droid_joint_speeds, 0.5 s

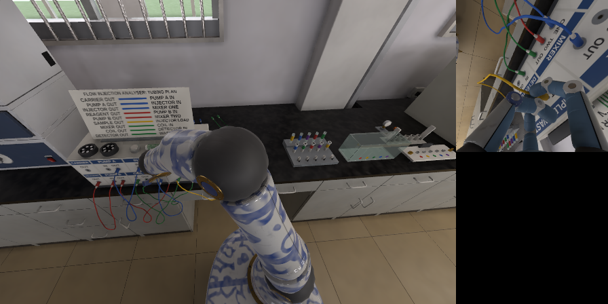R joints -56 22 -5 110 -36 36 80, 445 327 173, 48 -2 -88, 88 -2 48, 14, tips 0 28 103, 8 0 127, -8 0 127. Torso joints 543. Base. Head -5 47. Camera 20 145 747, 68 -6 -73, -9 -100 0

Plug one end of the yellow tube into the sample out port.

[0.01, 0.18, -0.02, -0.07, -0.02, -0.11, 0.04, 0.91, 0.000, 0.000, 0.000, 0.000, 0.000, 0.000, 0.000, 0.000, 0.000, 0.000, 0.000, 0.000, 0.000, 0.00, 0.00]
